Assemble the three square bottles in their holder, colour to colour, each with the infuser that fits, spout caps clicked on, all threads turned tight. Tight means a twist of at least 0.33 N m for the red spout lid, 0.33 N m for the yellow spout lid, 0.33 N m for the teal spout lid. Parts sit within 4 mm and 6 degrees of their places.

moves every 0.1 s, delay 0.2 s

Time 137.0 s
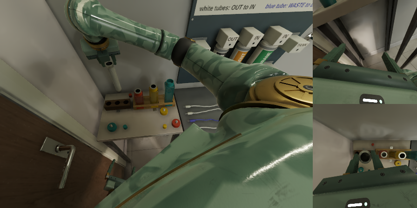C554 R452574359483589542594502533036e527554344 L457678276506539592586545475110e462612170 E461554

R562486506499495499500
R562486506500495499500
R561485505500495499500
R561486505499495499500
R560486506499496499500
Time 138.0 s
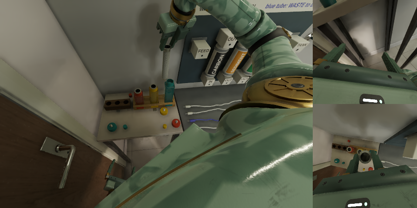C554 R512559365477589539588502548036e588545336 L457678276506539592586545475110e462611170 E461554

R503509501
R501505500
hold
hold
hold
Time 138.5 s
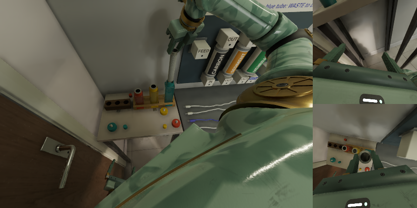C554 R518564366476589539587502549036e596544331 L457678276506539592586545475110e462612170 E461554

hold
R500501500
R499503500
R499505501
R499505500
R500505500
R500505500
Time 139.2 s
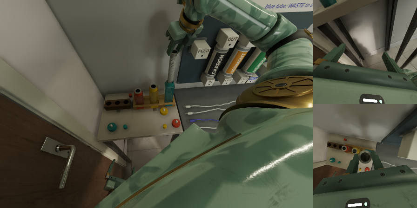C554 R517565367477589539587502549036e596544331 L457678276506539592586545475110e462612170 E461554

R500505500
R500505499
R500504499
R500502499
hold
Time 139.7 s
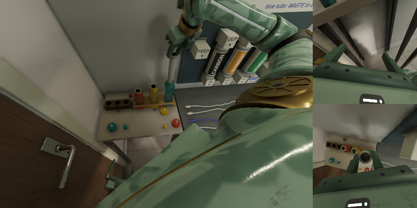C554 R517568367477589539587502549036e597544330 L457678276506539592586545475110e462612170 E461554

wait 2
R500505500
R500512500
R500521500
R501527500
R501536500
